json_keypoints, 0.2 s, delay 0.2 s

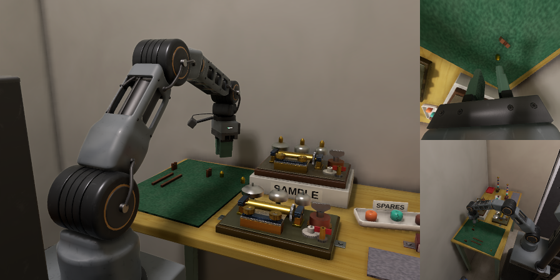R 600 12 957, -3 1 -100, 69 72 -1, 25. Base. Camera -324 -426 1261, 86 45 -25, 46 -89 -1
{"arm": {"points": [602.8, 10.9, 1076.5, 584.1, -4.2, 956.8, 615.3, 28.5, 956.4]}, "base": [0.0, 0.0, 0.000]}

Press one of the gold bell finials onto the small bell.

{"arm": {"points": [614.4, 25.9, 1033.9, 598.5, 10.0, 913.9, 629.7, 42.7, 914.0]}}
